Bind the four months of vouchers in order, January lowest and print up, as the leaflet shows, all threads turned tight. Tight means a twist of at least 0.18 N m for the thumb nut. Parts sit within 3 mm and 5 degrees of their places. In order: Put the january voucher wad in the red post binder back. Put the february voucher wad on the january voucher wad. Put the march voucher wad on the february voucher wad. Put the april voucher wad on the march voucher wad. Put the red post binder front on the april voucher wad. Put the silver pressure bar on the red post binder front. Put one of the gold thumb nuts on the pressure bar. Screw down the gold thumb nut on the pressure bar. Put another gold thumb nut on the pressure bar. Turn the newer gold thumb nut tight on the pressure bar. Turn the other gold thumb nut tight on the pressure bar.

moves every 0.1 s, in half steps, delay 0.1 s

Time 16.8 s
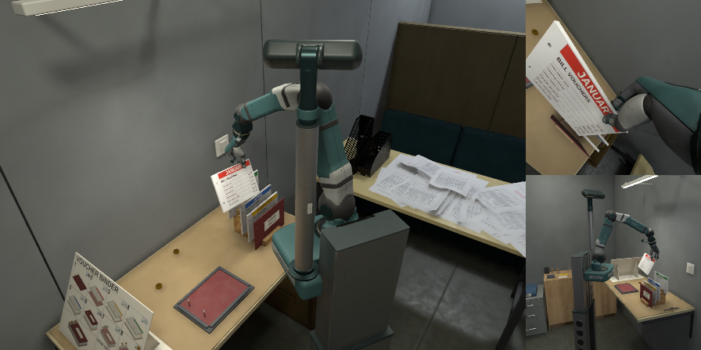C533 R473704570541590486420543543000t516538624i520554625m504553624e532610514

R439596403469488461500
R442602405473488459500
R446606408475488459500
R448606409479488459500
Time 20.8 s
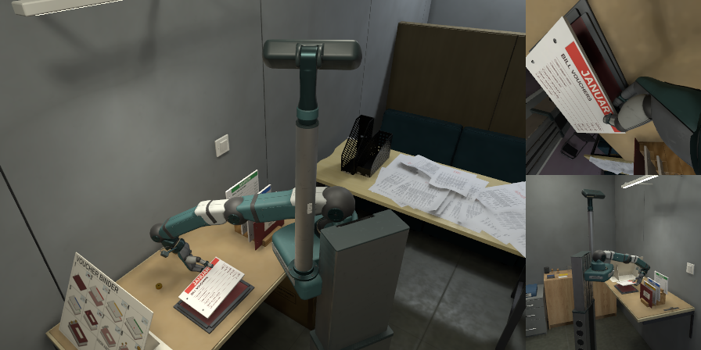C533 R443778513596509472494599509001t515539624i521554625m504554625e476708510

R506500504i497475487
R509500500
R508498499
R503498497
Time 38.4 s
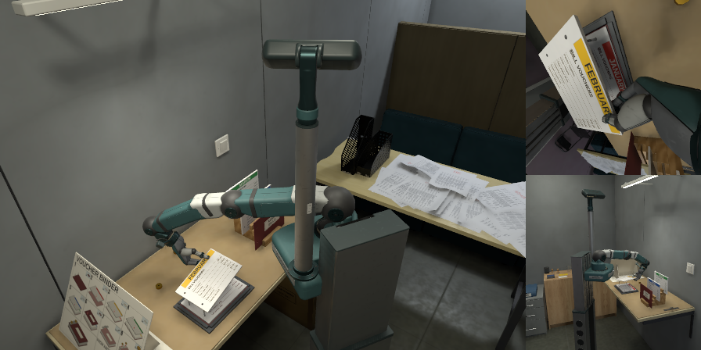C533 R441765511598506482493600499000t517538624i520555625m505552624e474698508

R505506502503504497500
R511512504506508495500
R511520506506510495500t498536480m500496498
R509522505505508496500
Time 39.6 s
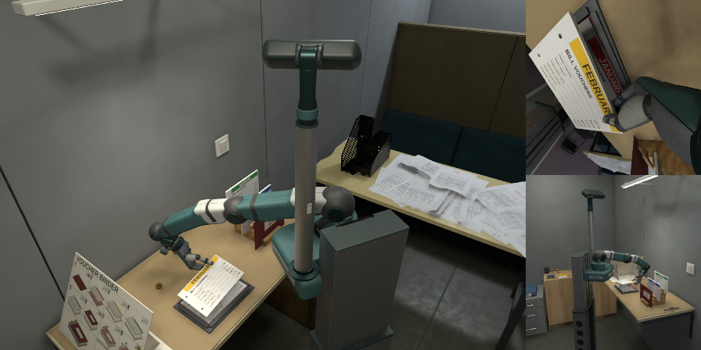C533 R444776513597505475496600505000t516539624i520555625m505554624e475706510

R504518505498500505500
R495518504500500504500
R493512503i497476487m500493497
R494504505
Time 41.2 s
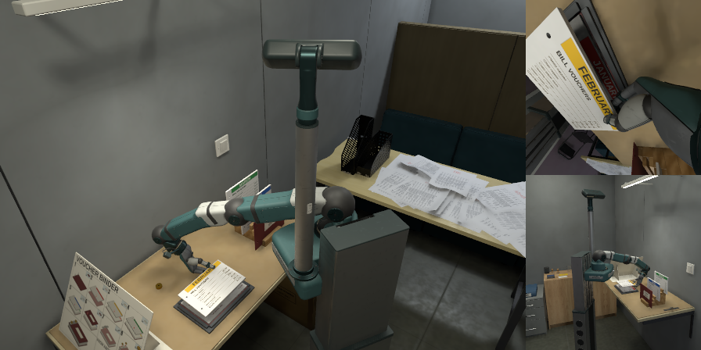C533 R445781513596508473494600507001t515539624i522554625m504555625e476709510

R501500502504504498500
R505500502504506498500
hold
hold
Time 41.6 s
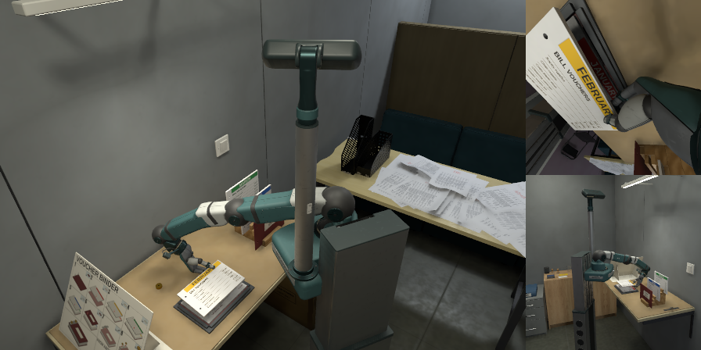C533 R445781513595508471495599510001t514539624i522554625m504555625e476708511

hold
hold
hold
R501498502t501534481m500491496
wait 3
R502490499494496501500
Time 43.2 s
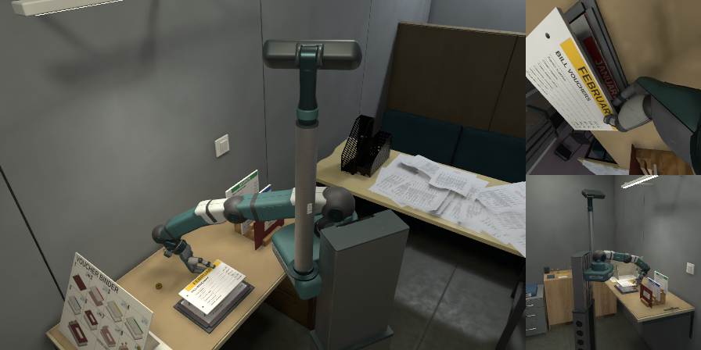C533 R445780514597509476491600504001t514539624i522554625m503555625e476707510

R509498505500502500500
R512498501
R510500498
R505500496500500500500
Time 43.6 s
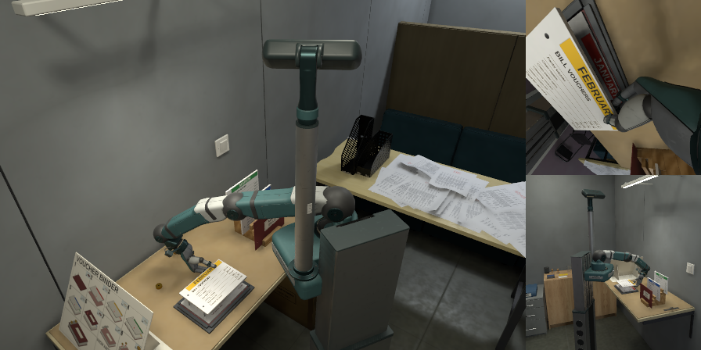C533 R446780514596509475491600504001t514539624i522554625m503555625e475702511

R500498496
R496498500
R495498504500502500500
R497500508502504499500
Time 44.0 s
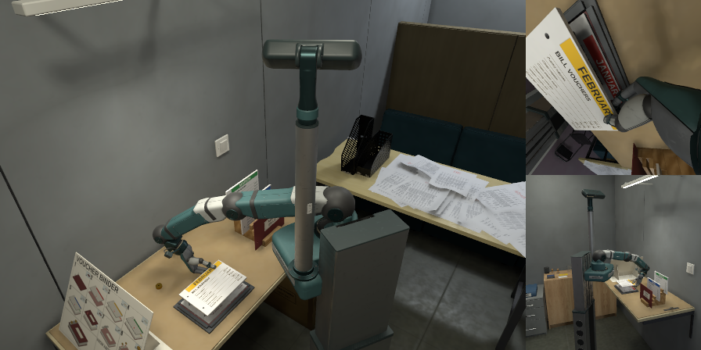C533 R446780513596510475492600505001t514539624i522554625m503555625e475703510

R499498507502504499500
R497498503503504501500
R496500502504506500500t501534482i497475487
R499500503504506498500
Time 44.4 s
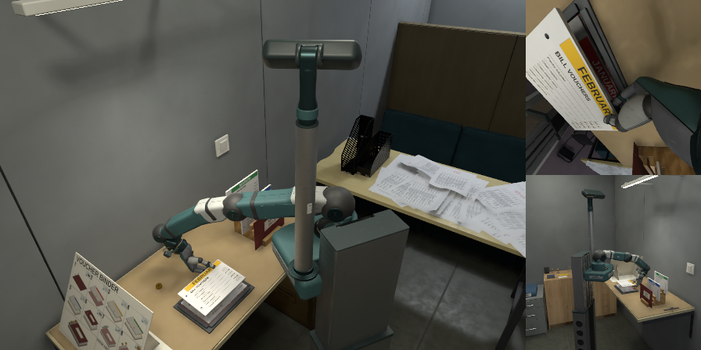C533 R445780513596510472492599509001t514539624i522554625m503555625e475704511

R504500505504504498500
R505498502
R503498501500502500500
hold
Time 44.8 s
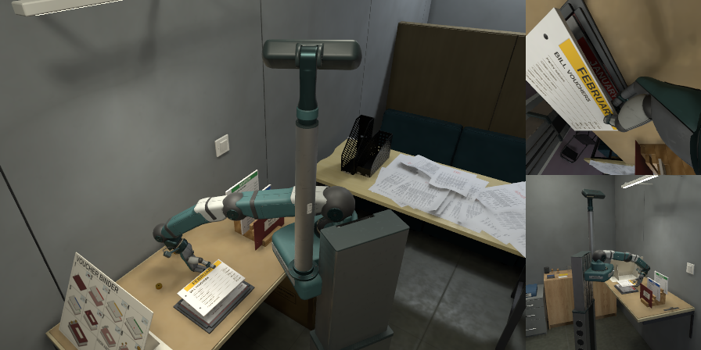C533 R445780513595510471493599511001t514539624i521554625m503555625e475703511

hold
R500492500494496501500
R500486500489490500500
R498488501488490499500
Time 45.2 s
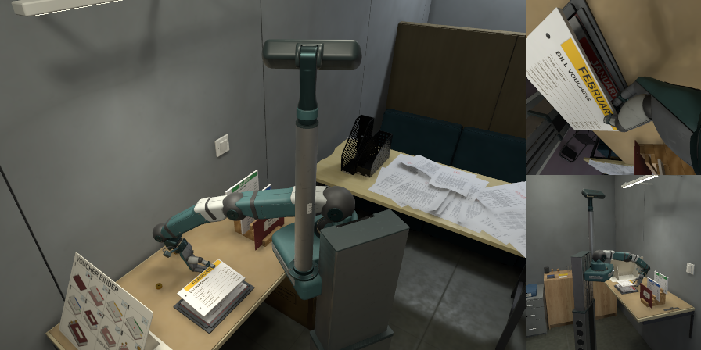C533 R445779513596509473492599507001t514539624i521554625m503555625e475703511

R498496501489492500500i498474486
R499508503493494503500
R499514503
R497512503499500503500
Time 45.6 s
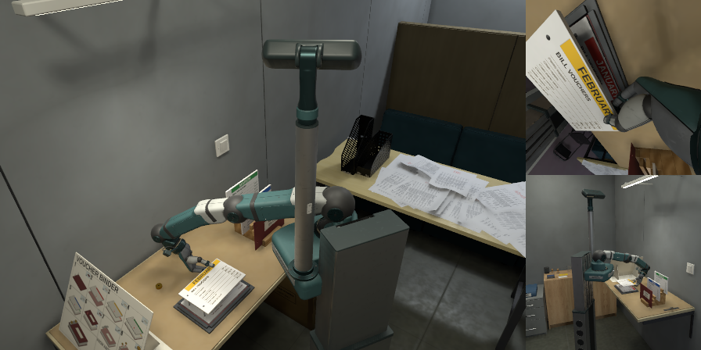C533 R444780513597509477491600502001t514539624i521554625m503554625e476707510

R495504504
R501500506500502500500
R508500507
R511498504
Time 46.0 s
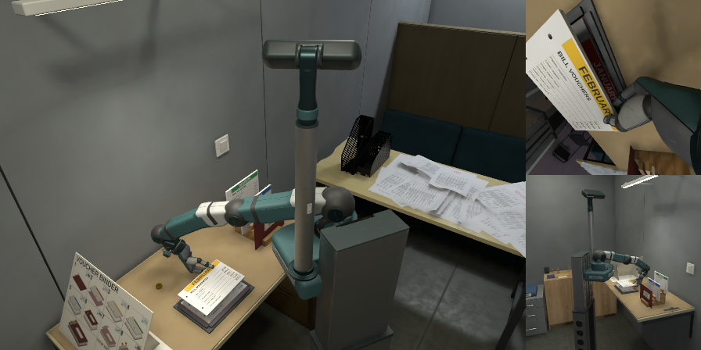C533 R444781514597510477490599503001t514539624i521554625m503554625e476708511

R512498501
R510498498
R505500498
R500498496
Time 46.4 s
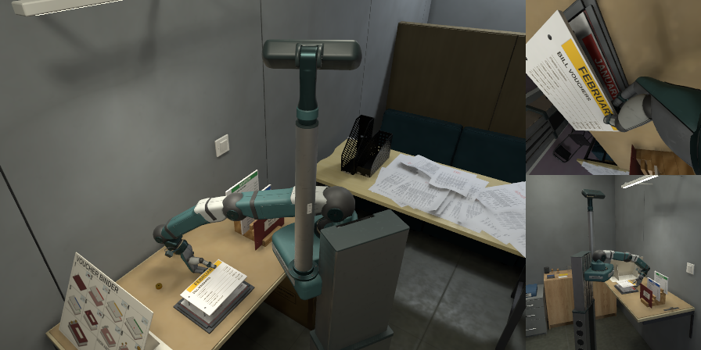C533 R446781513597510477491600503001t514539624i521554625m503554625e475703511

R497500497
R493498499500500500500
R493498503
R497500508500502500500
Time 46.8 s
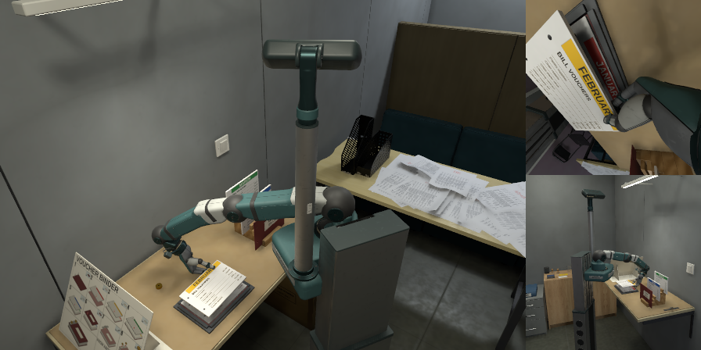C533 R444780513597510477490599504001t514539624i521554625m503554625e475706510

R502500510
R508498507
R508498503
hold
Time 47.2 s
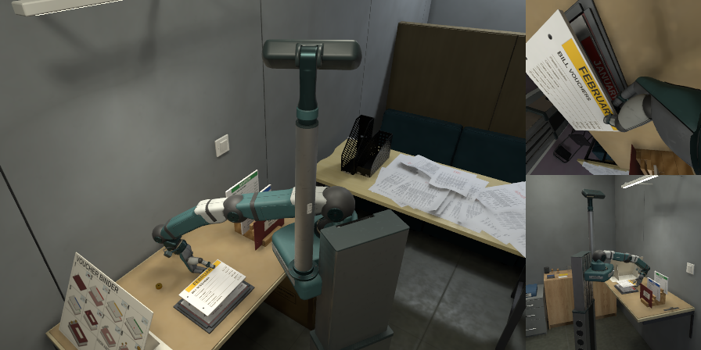C533 R445781514597510476490599504001t514539624i521554625m503554625e475704511

R502500499500502500500
R501500502502502499500
R499498503503504501500
R499498503504506500500
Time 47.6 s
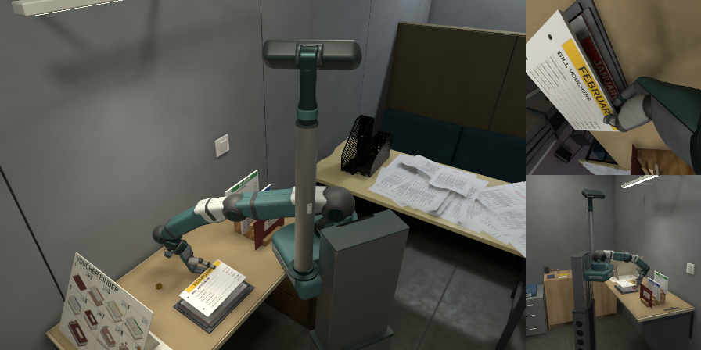C533 R445781513596511475491599506001t514539624i521554625m503554625e475704511

R497498503
R500500504504504498500
R503500503504506498500
R505498502
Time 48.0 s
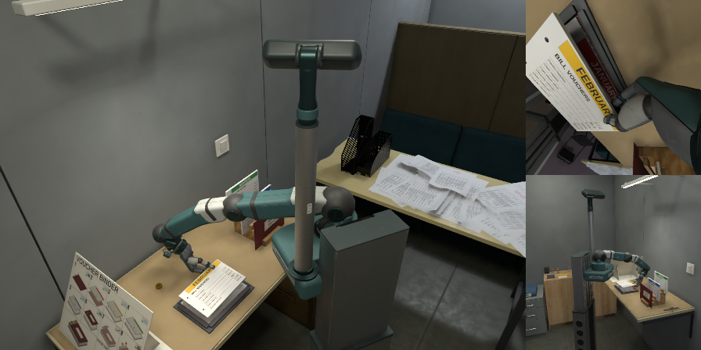C533 R445781513595511472492599510001t514539624i521554625m503554625e475704511

hold
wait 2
R502500504
hold
R502500505
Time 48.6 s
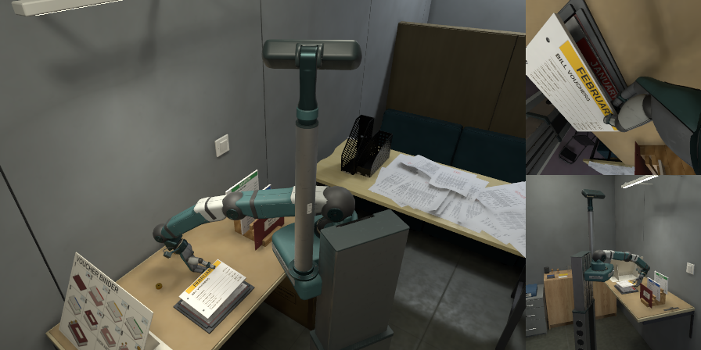C533 R445781513595511471492599510001t514539624i521554625m503554625e475703511

hold
Ri498474485m501492496
hold
hold
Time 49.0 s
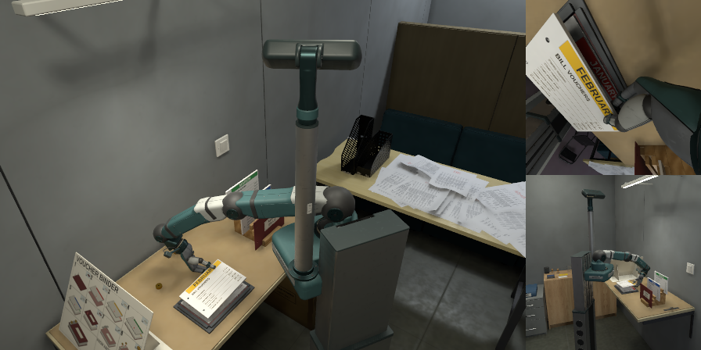C533 R445781513595511471492599510000t514538624i521554625m504554624e475703511

R499502503501502497500
R499502503502504495500
R501500502504506494500
R503498503504506494500
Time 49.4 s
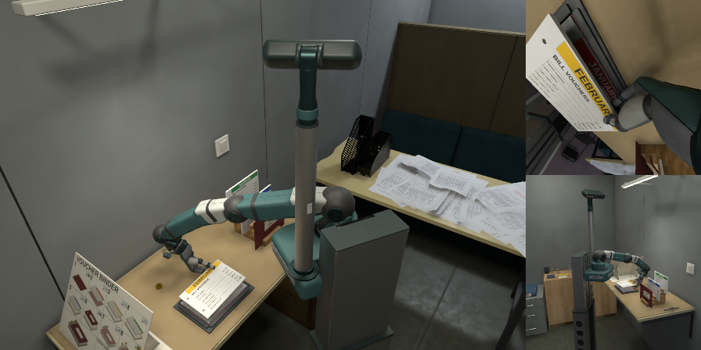C533 R445781513595509469495599512001t514538624i521553625m504554624e476707511

R503500503
R502502505
R502500504500502500500
hold
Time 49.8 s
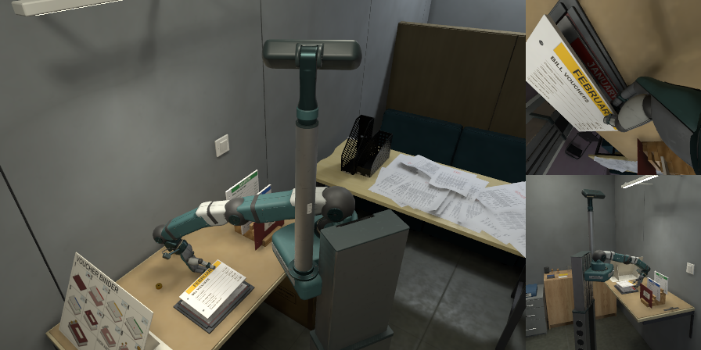C533 R445781513594508468497599513001t514538624i521553625m504554624e476709511

hold
hold
R507500510500504500500t500532484i498477487m501493497
R514500518t499525489i498481490m501496498
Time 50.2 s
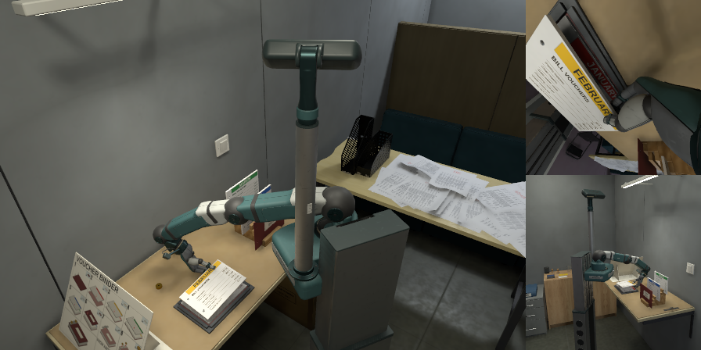C533 R446781513594508467497599514001t514538624i521553625m504554624e476707511

R519500522498506501500t497518493i499485493m500498499
R521498523498506501500t497511496i499491496m500500501
R521498523500506504500t498509497i498495498m500500501
R520500520501506508500t499506498i499497499m500499500
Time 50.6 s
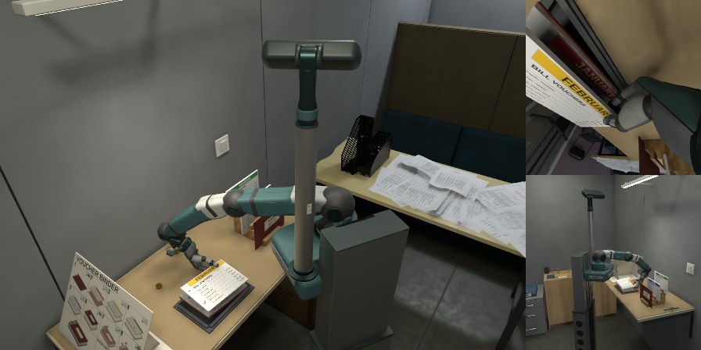C533 R449781517593509464496599514003t513537624i522552624m504558626e475699515

R518502516505504515500t501502500i501499500
R518502512506504524500t501499500i501500500m500500499
R517500508509502529500t501497500i501501499m500503499
R514498507508502527500t500495499i500503499m500505499
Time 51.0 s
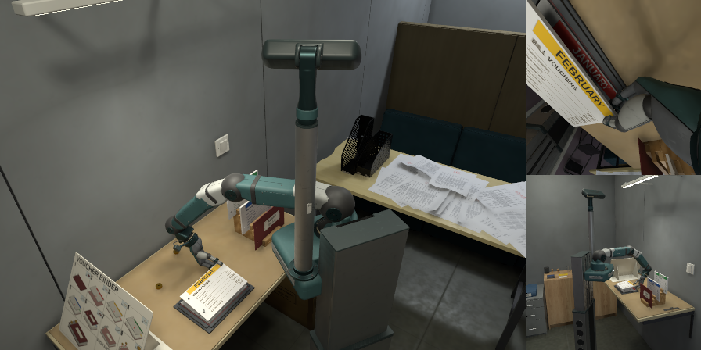C533 R452782519589524462482597519006t514535624i523556625m504557625e476682517

R509498505506502519500t501493500i500507500m500506500
R502500504503500512500t501496500i499508500
R497500499i499506500
Ri498503500
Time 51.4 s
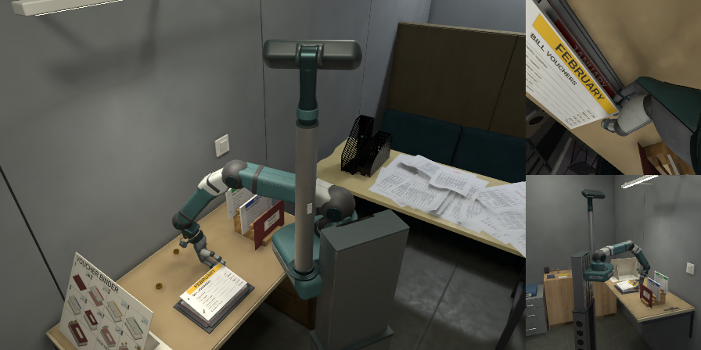C533 R453783520586533462473594521019t515530624i523565625m504563625e477675518

R501498497i497501500
R504500500501500502500i497499500
R511502506504502514500
R516502512507504525500i499498500
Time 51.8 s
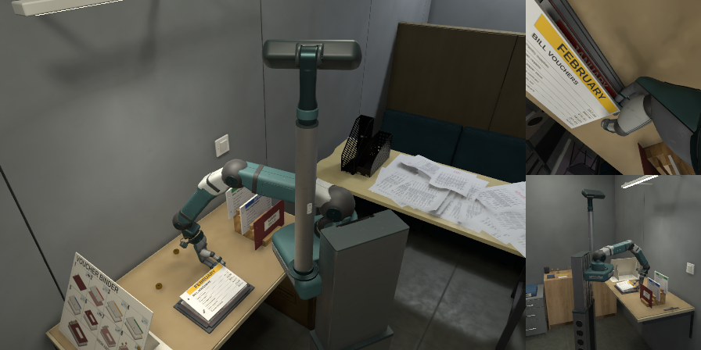C533 R454783520585537462470593523020t515530624i520567625m504564625e477672518

R520502515512504536500i500497499
R523502516513504544500
R524494514515498553500i500497500
R525486511517492558500
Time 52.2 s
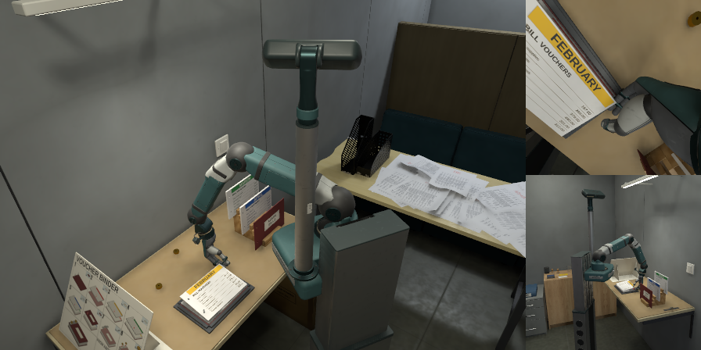C533 R458784524569564466444577532019t515530624i519564625m504564625e484654519

R524482509521488561500i500498500
R524484509522488558500i502499500
R519488507519490546500i502500500
R513492505515492533500
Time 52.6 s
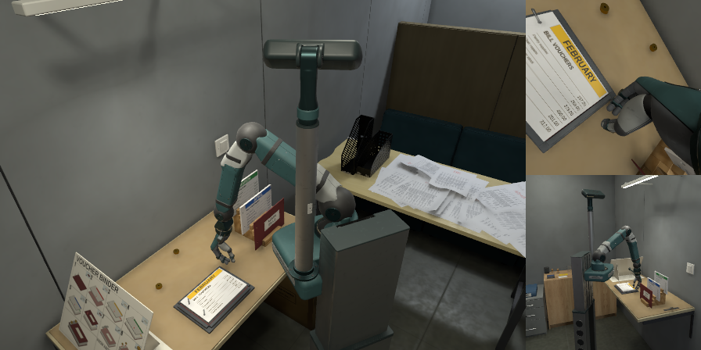C533 R461782526540590482417544535018t515530624i521562625m504564625e493639517

R506496504508496518500i500501500
hold
hold
R500500500
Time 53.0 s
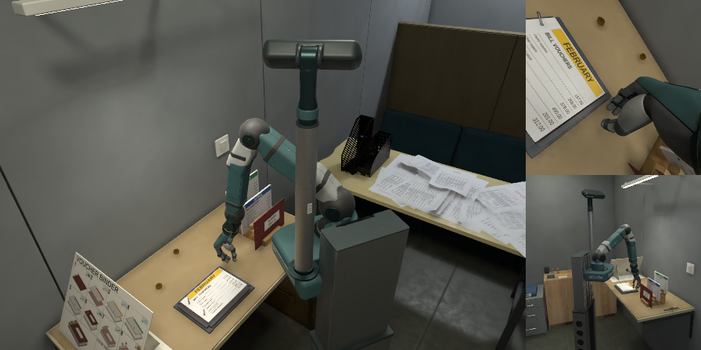C533 R462781526533593487414536535018t515530624i521563625m504564625e494637517

hold
hold
R499498498
R498498496
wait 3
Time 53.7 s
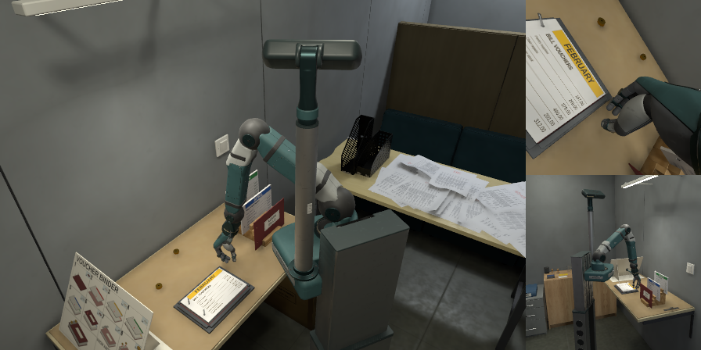C533 R462781526533593486414536535018t515530624i521563625m504564625e494637517

R502474505
R506446513502500504500
R510422533505504506500
R517408552507508510500
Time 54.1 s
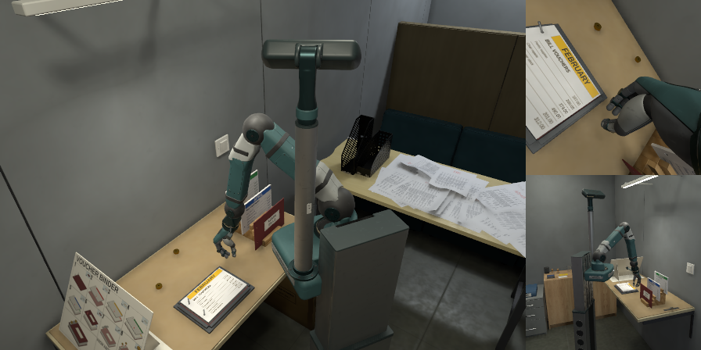C533 R463772529531594488413533537018t515530624i521563625m504564625e501630516

R519398566509508511500
R521394572509508511500
R522392573511510510500
R522390573511510510500
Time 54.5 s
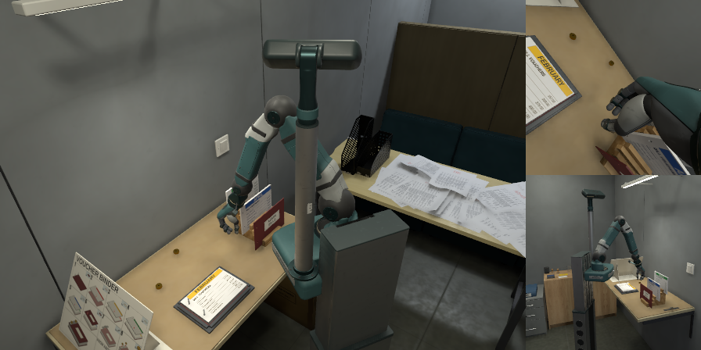C533 R466750543522597493413522545018t515530624i521563625m504564625e519616514

R521392576513508510500
R523394580513508510500
R526404587515508509500
R528418597519508509500
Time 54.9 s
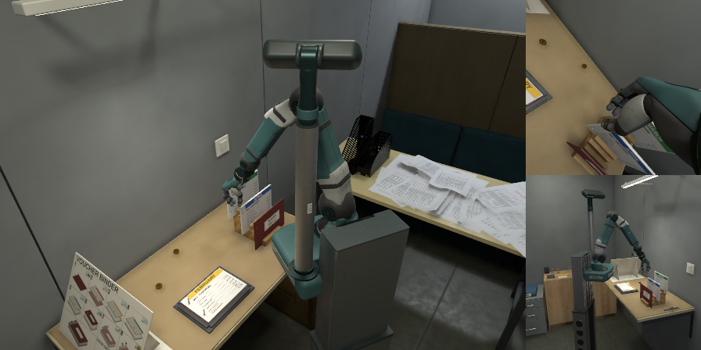C533 R471728559514599502415511552018t515530624i521563625m504564625e536608508

R530442611523510512500
R534468621527512512500
R536498624528510509500
R534518625529508507500
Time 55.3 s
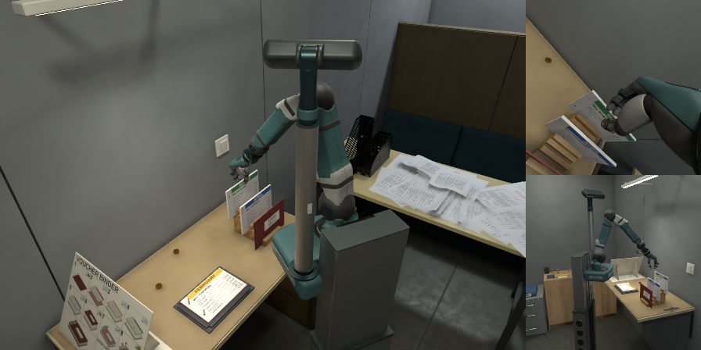C533 R477720583507598518419495558018t515530624i521563625m504564625e540608511

R532526615527508506500
R529528599524506505500
R524522573520504504500
R518514549514502502500
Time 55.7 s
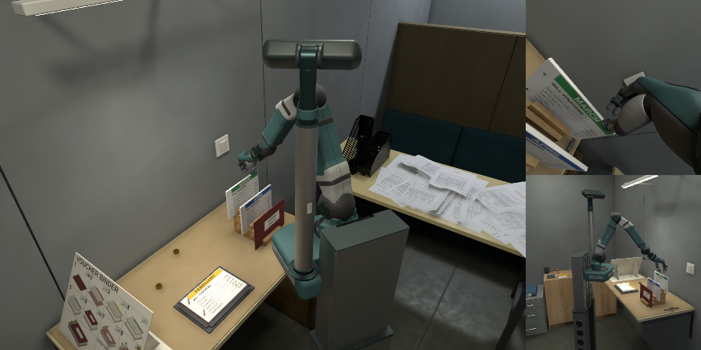C533 R482725603506594534422483560018t515530624i521563625m504564625e536612523

R510508526
hold
hold
hold
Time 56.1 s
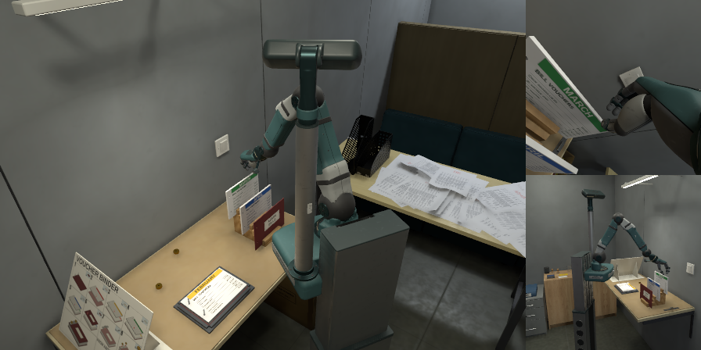C533 R483725607506593537422481560018t515530624i521563625m504564625e535613525

R502500499500500500500
R500502500503500501500
R502512499510500507500
R503524497516502512500
R503534497517502514500
